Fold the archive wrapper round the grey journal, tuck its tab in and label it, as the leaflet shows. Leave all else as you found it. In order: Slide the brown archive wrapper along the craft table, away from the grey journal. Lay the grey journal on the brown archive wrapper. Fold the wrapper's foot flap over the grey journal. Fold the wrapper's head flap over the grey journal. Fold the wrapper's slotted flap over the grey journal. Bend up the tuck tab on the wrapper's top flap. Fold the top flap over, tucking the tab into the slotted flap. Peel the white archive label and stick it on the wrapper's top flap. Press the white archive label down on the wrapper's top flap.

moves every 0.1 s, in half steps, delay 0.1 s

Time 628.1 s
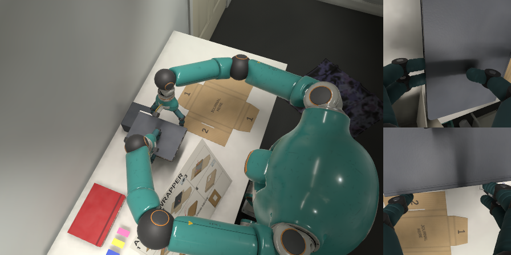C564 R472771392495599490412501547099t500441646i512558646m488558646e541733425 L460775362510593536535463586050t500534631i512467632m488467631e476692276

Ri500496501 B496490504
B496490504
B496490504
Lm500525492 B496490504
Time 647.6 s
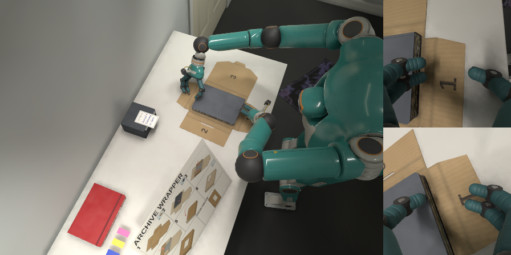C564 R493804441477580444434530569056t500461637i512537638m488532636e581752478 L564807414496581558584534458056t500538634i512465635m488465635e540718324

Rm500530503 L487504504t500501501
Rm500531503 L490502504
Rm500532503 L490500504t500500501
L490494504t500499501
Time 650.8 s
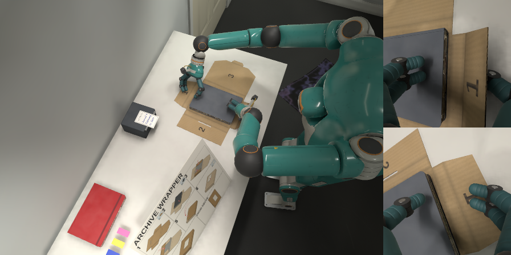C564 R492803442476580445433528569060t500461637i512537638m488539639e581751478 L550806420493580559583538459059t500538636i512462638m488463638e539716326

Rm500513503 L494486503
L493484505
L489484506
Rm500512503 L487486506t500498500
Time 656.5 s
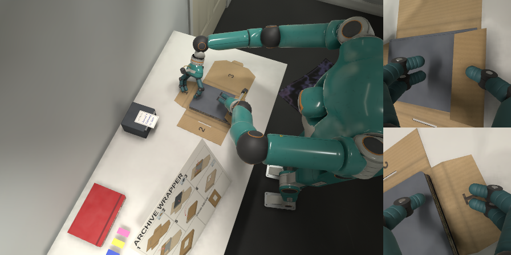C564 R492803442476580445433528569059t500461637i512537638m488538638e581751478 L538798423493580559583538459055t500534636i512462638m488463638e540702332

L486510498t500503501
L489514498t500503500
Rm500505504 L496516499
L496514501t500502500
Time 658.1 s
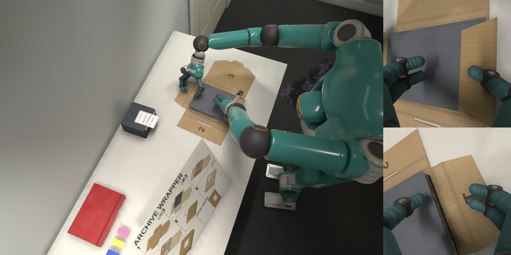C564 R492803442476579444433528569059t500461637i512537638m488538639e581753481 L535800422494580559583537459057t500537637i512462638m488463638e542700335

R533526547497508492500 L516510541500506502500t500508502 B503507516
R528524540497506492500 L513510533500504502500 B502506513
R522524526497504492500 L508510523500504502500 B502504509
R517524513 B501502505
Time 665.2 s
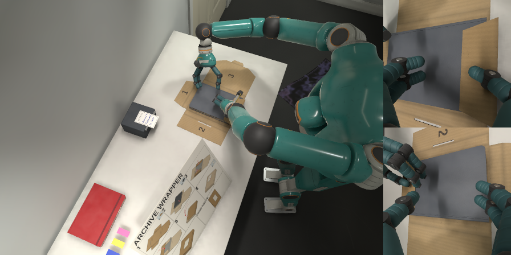C564 R514789443508578438415538537083t500449645i512549647m488549647e583750490 L534800422494580560583537459059t500538637i512462638m488463638e544698337

R514506497502494506500t500497500i500503500m500503500
R512506497504496508500t500494500i500506500m500506500
R512506495507498512500t500498500i500503500m500502500
R512506495509500511500t500494500i500506500m500506500
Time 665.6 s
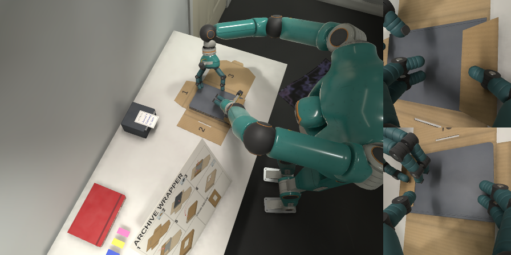C564 R517791442505580440411531534093t500444645i512555647m488555647e587751492 L534800422494580560583537459059t500538637i512462638m488463638e544698337

R512506495509500511500t500498500i500502500m500502500
R510506495507500512500t500493500i500507500m500507500
R510506495507500514500t500497500i500503500m500503500
R510508495509500513500t500493500i500507500m500507500
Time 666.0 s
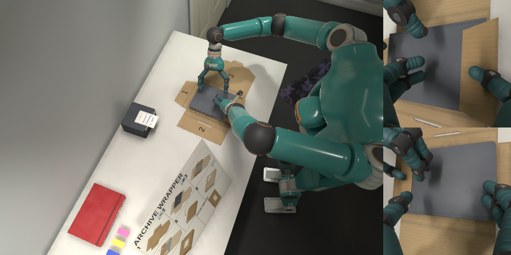C564 R519792441497584445409520536104t500439646i512560647m488560647e592752495 L534800422494580560583537459059t500538637i512462638m488463638e544698337

R510508495509500511500t500498500i500503500m500503500
R510510495507498512500t500493500i500507500m500507500
R510510495507498512500t500497500i500503500m500503500
R510514495507500512500t500493500i500506500m500506500
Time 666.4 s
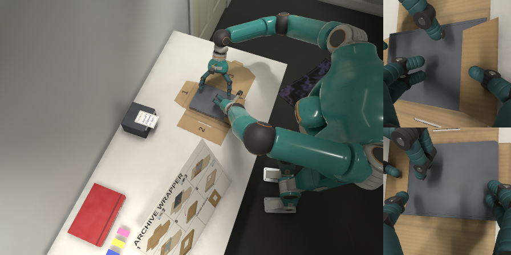C564 R522794440489586450407509536117t500433646i512566647m488566647e596753497 L534800422494580560583537459059t500538637i512462638m488463638e544698337

R510516495505500514500t500497500i500502500m500502500
R510518495505500514500t500494500i500506500m500506500
R508516498505500512500
R506512498502500508500
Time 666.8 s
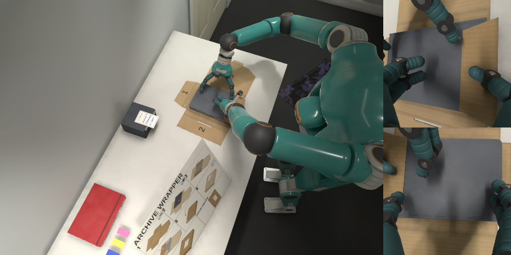C564 R523797439480587454407498536126t500426646i512572647m488572647e601755499 L534800422494580560583537459059t500538637i512462638m488463638e544698337

R502506500
Lt500503502
hold
R498498502500500498500t500504500i500496500m500496500
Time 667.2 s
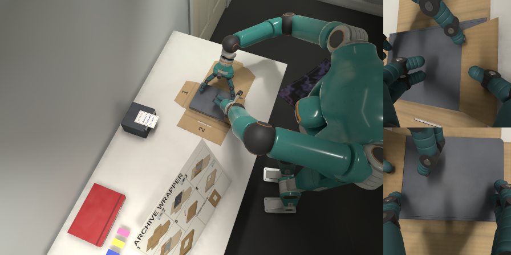C564 R524798439478586455407496536126t500425646i512574647m488574647e603756500 L534800422494580560583537459059t500538637i512462638m488463638e544698337

R492490506500500494500t500507503i500494502m500494502 L498512500
R485482513498500492500t500503500i500498500m500498500 L498516500
R481482517496498492500t500502500
R479484519496498492500t500506501i500496501m500496501 Lt500505502
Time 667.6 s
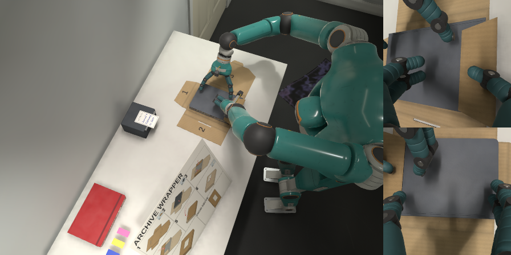C564 R522795441482587454407500536123t500430647i512570648m488570648e601754499 L535800422494580560583537459057t500537636i512462638m488463638e544699337

R475486520496496492500t500500499i500499499m500499499 L496514502
R473488520496496494500t500502499i500497499m500494499 Lt500506502
R471492518496500494500i500498499m500499499
R469494516496502494500t500504499i500497499m500497499
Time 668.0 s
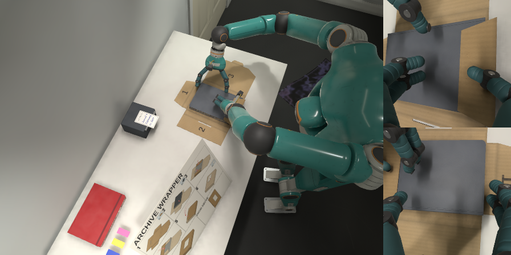C564 R517792445488586450406506534117t500432646i512567647m488566647e596752498 L535801422494580560583537459057t500536636i512462638m488463638e544699337

R467496514496504494500i500496500m500497500 Lt500507503
R467498514496506494500t500507500i500496500m500492500
R465498512496508494500t500503500i500495500m500496500
R465498510496508494500t500506500i500495500m500496500
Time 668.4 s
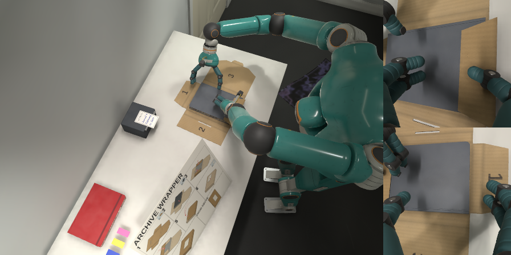C564 R510791448490585448408512537106t500438646i512563647m488560647e590750495 L535801422494580560583537459057t500537636i512462638m488463638e544699337

R465498510496510492500t500506500i500495500m500496500
R463500510496514492500i500495500
R460502506496516494500t500506500i500495500m500496500
R460504502498518496500t500504500i500495500m500496500
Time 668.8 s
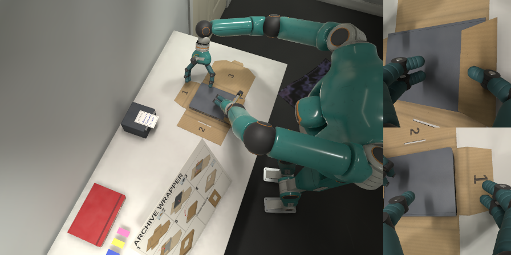C564 R502791450490583445412518544095t500444646i512557647m488556647e583749490 L535801422494580560583537459057t500537636i512462638m488463638e544698338

R462508500496518494500t500506500i500495500m500496500
R462510502496518494500t500504500i500495500m500492500
R464510500496518496500t500506500i500495500m500496500
R464512498496518496500t500503500i500495500m500496500
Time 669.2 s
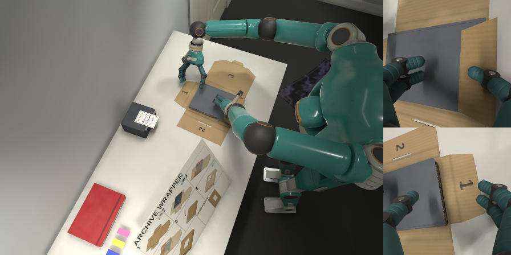C564 R494792450486582444420523555083t500450646i512551647m488550647e578747485 L535801422494580560583537459057t500537636i512462638m488463638e544698338

R466514498496516494500t500505498i500495500m500496500 Lt500507502
R468516498498516494500t500503499i500495500m500496500
R470518496498516496500t500506495i500495498m500496499
R474522496496516496500t500503497i500495496m500495497
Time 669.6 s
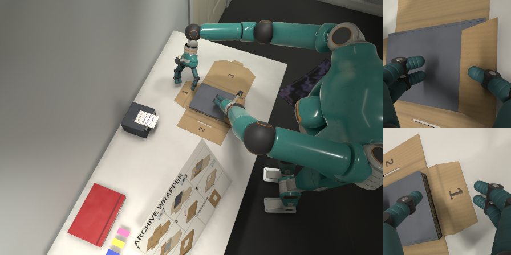C564 R487795449482581444428528564073t500455644i512545646m488546647e573746480 L534801422494580560583537459058t500537635i512462638m488463638e544699338

R480526497496512496500t500504495i500495494m500495496
R484528497498508498500t500503495i500496493m500495493
R490526497t500504499i500499500m500498500
R496526498t500510499i500494501m500493500
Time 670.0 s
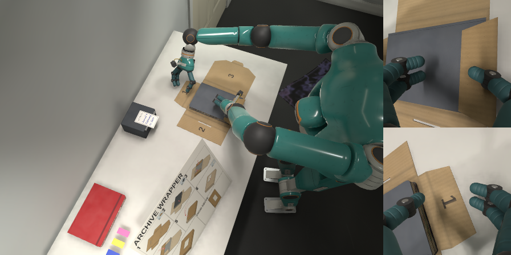C564 R483800448479580443434531568061t500461639i512538640m488539641e569746474 L534801422494580560583537459058t500537635i512462638m488463638e544699337

R498522502t500501500i500499500m500499500 Lt500506503
R500516500t500505501i500493497m500494498
R502514500t500510499i500490496m500491497
Rt500514497i500489496m500490497
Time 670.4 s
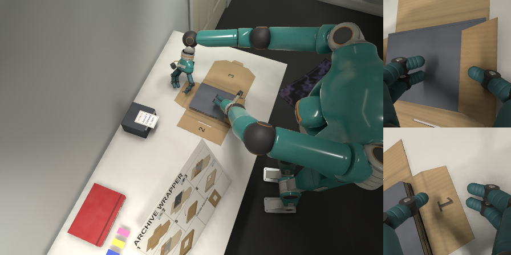C564 R482803448478580444434531569050t500466639i512534639m488533640e568746472 L534801422494580560583537459058t500537635i512462638m488463638e544699337

Rt500509497i500493497m500495498
Rt500501498i500499499m500500499
R500500500500502500500t500484500i500512501m500514500
R502498500t500484501i500512502m500516500
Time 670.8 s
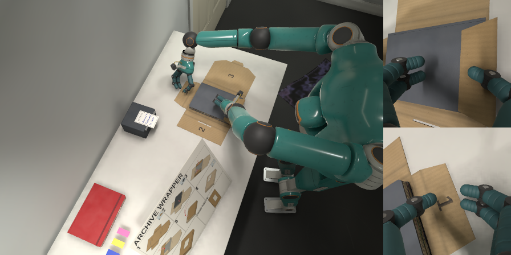C564 R483804448479580444434531569033t500476636i512526636m488527638e568747472 L534801422494580560583537459057t500537635i512462638m488463638e544699337

R504498500500502500500m500516500
Rm500512500
Rm500509500
R500506502i500501500m500507501
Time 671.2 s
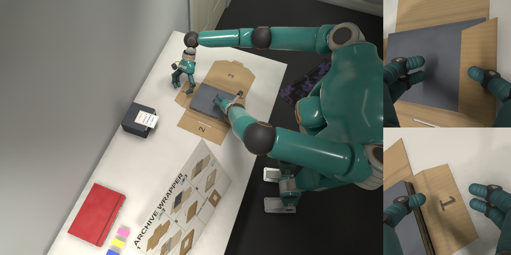C564 R483803448478580444435531569060t500461637i512537638m488540637e570748474 L534801422494580560583537459057t500537635i512462638m488463638e544699337

hold
Rm500505502
Rm500504502
R500508504 Lt500507503
Rm500503502
hold
Rm500503503
R502510500
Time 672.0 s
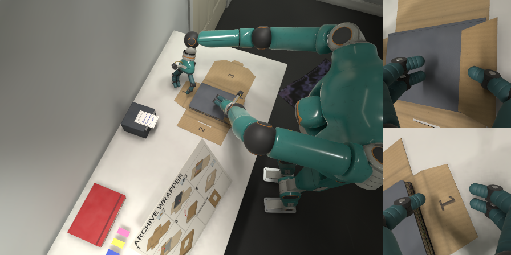C564 R483803448478580444435530570060t500461637i512537638m488539637e570748474 L534801422494580560583537459057t500537636i512462638m488463638e544699337

R510508497m500503502
R518506493m500503502
R519506491
R516508493m500501501
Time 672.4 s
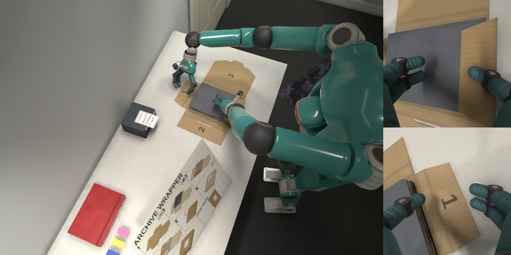C564 R485803447477580445435530570060t500461637i512537638m488540639e573750476 L534801422494580560583537459057t500537636i512462638m488463638e544699337

Rm500500501
R504506500m500499501
R504502500m500498501e500494504
R504498500498500496500m500497500e500492506
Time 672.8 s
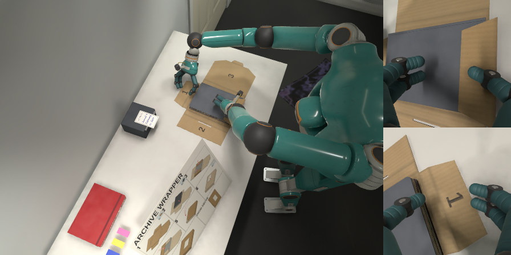C564 R486803446477580444435530570061t500461637i512537638m488541639e575751478 L534801422494580560583537459057t500537636i512462638m488463638e544699337

R504490500496500494500
R504484498494500494500m500494499
R506478498494500494500
R508476498496500494500m500491498
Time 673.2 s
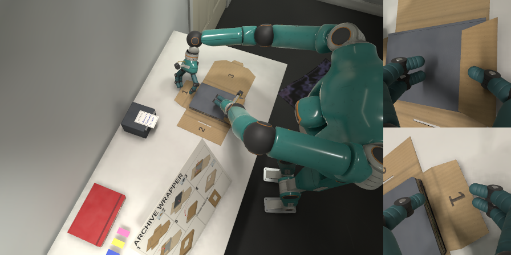C564 R487801446479579443435533569062t500461637i512537638m488544640e574750479 L534800422494580560583537459058t500537636i512462638m488463638e544698338

R512476495496500492500m500489498
R516480493494500492500m500487497 Lt500506503
R521486491494500492500m500486497
R525492488494500492500m500484497
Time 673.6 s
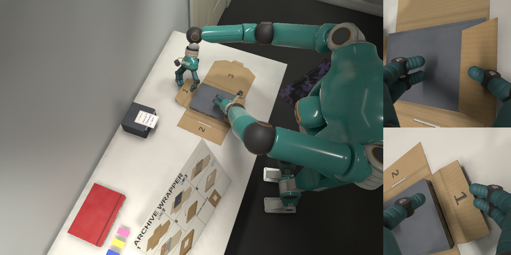C564 R488795445481578440436537568063t500461637i512537638m488545639e574748480 L534800422494580560583537459058t500537636i512462638m488463638e544698338

R523498489493502490500m500485498
R523506491493500490500m500487499
R519508491491500491500
R515508491m500500503
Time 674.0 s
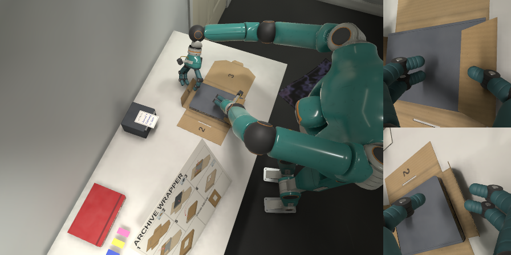C564 R493792444484577438438541567055t500461637i512537638m488529634e577749483 L535801422494580560583537459057t500537636i512462638m488463638e544698338

R509506491m500505504
R506506494500500500500m500509504 Lt500507503
R504512496502500504500m500508502
R502526500504500506500m500507501
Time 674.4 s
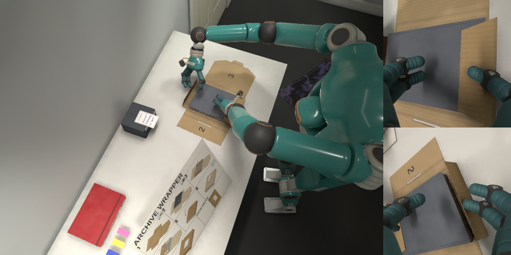C564 R495793442486576436439544566056t500461637i512537638m488531638e579751484 L535800422494580560583537459057t500537636i512462638m488463638e544698338

R500536500506500506500m500505501
R496538500506500506500m500504500
R498536500m500502500
R500528500
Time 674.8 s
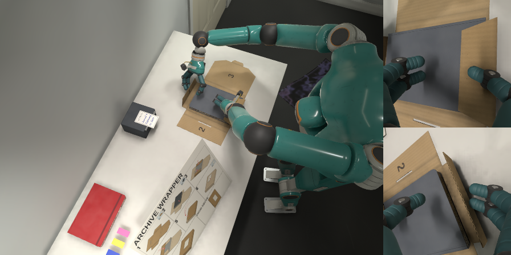C564 R495799442482578440437538568060t500461637i512537638m488539639e581754483 L534800422494580560583537459057t500537636i512462638m488463638e544698337

R504516500m500499500
R506508498
R508506496m500498500 Lt500507502
R510506495m500497500
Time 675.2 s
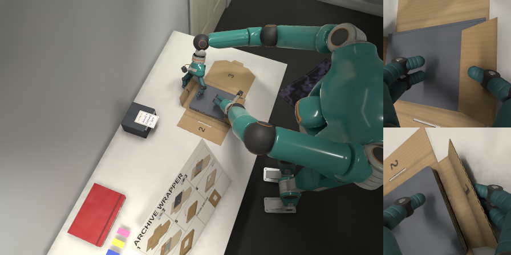C564 R496803442481578440436537568061t500461637i512537638m488541638e581755483 L534800422494580560583537459058t500537636i512462638m488463638e544698338

Rm500496500
R506506498m500495500
R506500500m500494500
R506494500m500493500
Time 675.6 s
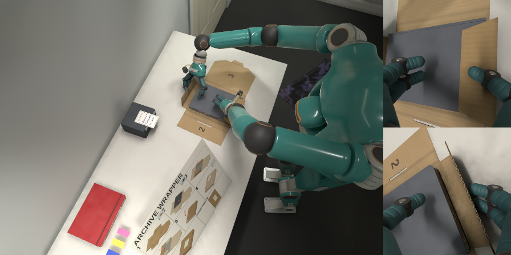C564 R496802441481578440436537568061t500461637i512537638m488542638e582756484 L534800422494580560583537459058t500537636i512462638m488463638e544698338

R508488498m500492500 Lt500507503
R510486495m500491499
R512484495m500490499
R514486493m500489499
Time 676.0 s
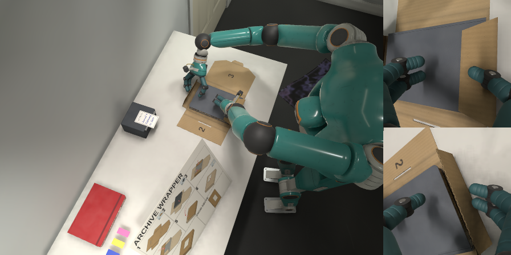C564 R498800441481578440436537568061t500461637i512537638m488542639e583755485 L534800422494580560583537459058t500537636i512462638m488463638e544698338

R516494493m500489498
R516500493500498498500t500498503i500503504m500491503
R518496497498490496500
R518484503496482494500t500497504i500504505m500496506
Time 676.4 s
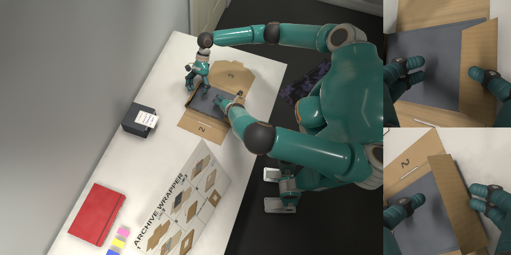C564 R500798440482578440436537567060t500461638i512538639m488538639e585756487 L534800422494580560583537459058t500537636i512462638m488463638e544698338

R522480507496476494500t500498504i500503504m500497506
R527476508496472496500i500503504m500499506
R533480510498472496500t500495504i500503503m500501505
R535490510498472498500m500503503 Lt500506503
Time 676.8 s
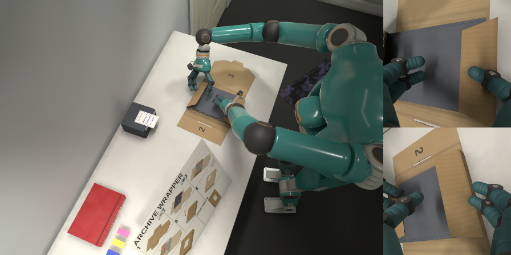C564 R505794441494577436426540555067t500457643i512544645m488539647e583753487 L534800422494580560583537459058t500537636i512462638m488463638e544698338

R535498510500474500500t500494502i500504501m500507501
R535502508502476502500t500497500m500506499
R528506502502484504500t500495500i500505500m500509499
R522508499502492506500t500495500i500506500m500510498
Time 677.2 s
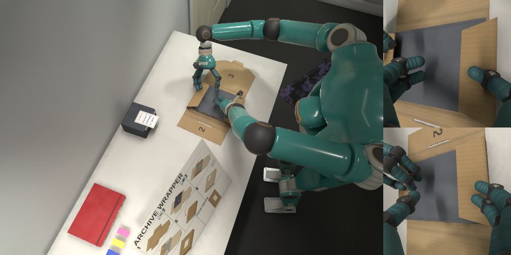C564 R514792443507577437417539539078t500451646i512547647m488545649e584752489 L534800422494580560583537459057t500537636i512462638m488463638e544698337

R516506499502494506500t500494500i500506500m500510498
R512506499502496506500m500509498 Lt500507503
R510508497504498508500t500495500i500505500m500509498
R512508495507498510500t500497500i500503500
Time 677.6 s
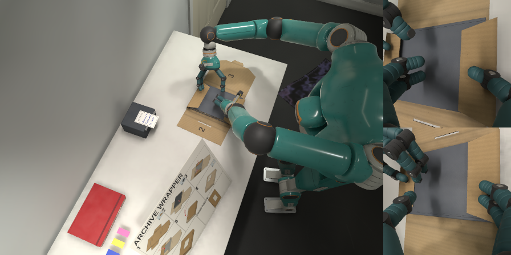C564 R518793442506579439413534536092t500445646i512553647m488555647e588753491 L534800422494580560583537459057t500537636i512462638m488463638e544698337

R512508495509498511500t500495500i500505500m500509498e521498517
R510508497509500511500
R510508497507500512500t500494500i500506500m500509499
R512510495507500512500t500497500i500503500m500505500
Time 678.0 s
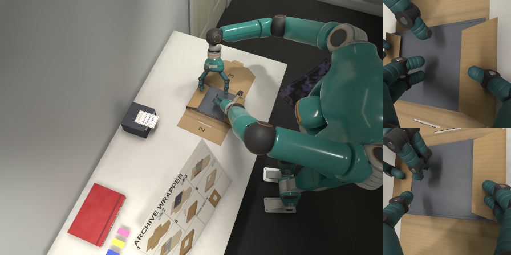C564 R520794441499583444410524536103t500440646i512558647m488563646e592753495 L534800422494580560583537459058t500537636i512462638m488463638e545698338

R510510495507500512500t500494500i500506500m500507500
R510510495507500512500t500496500m500504500
R510510495509500509500t500494500i500506500m500506500
R508512498509500509500m500503500
